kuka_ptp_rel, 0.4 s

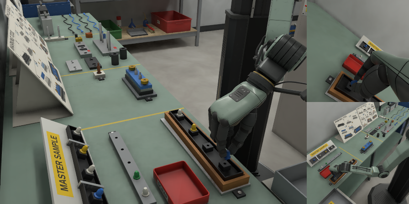R joints 20 20 99 -30 -89 42, 608 -291 965, 3 -7 -100, 35 -93 8, 0, tips 19 41 148, 22 67 150, 8 54 76, -13 52 67. Torso joints 709. Base. Camera 1181 -484 1416, -88 2 -48, 3 100 0

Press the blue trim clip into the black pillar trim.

PTP_REL {A1 0.08, A2 -0.46, A3 -1.05, A4 0.02, A5 1.35, A6 0.70}
GRIP(0.0)
